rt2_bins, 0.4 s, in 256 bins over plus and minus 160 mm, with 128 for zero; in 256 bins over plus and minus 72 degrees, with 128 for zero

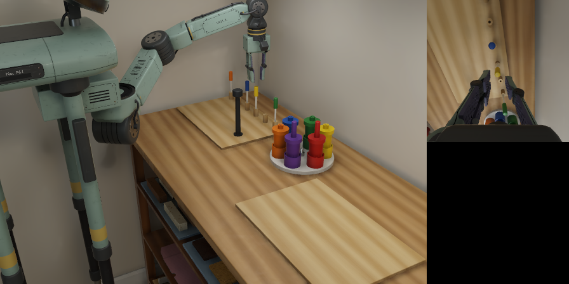R 789 161 170, 0 0 -100, 98 -18 0, 30. Base. Camera -53 -1269 747, 37 81 -45, 90 -43 -3

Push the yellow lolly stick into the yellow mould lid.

0 128 129 122 128 128 128 192 128 128 128
